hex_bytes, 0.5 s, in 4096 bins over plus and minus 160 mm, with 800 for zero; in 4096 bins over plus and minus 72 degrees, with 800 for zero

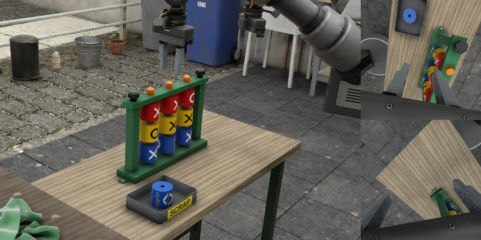R 274 457 1789, 0 100 0, 39 0 -92, 110. L -1 413 1371, 0 100 0, -79 0 61, 42. Base. Camera 783, 2 38 92, 100 -6 0

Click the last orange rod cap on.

80080080080080080000A8097EA7F67F58007FF006800800800
